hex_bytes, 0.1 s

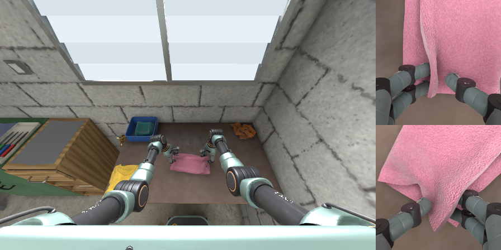R 128 820 371, -14 97 -21, -54 10 84, 15, tips 0 -17 145, 12 16 146, -12 16 146. L -90 823 386, 34 94 0, -10 4 -99, 15, tips 0 17 145, 12 -15 146, -12 -15 146. Base. Head 0 50. Camera 858, 0 77 64, 100 0 0

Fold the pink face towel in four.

800800800800800800D8D8008138028007DF8028007F1805800800800800800800D938007DE7FD8008177FE80081A7FF800800800800800
